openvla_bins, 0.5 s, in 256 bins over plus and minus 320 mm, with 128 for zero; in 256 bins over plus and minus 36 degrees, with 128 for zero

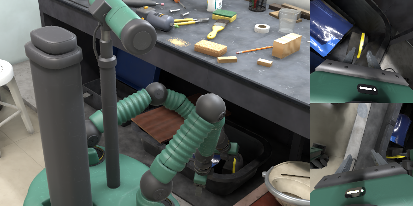R 187 342 1900, 2 60 80, 23 -79 58, 69. L 357 255 2102, 39 45 80, 89 2 -45, 42. Base. Camera 1508, 0 -86 -51

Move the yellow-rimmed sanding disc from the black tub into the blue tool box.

128 128 128 128 128 128 160 135 136 145 130 128 128 91 128 128 128
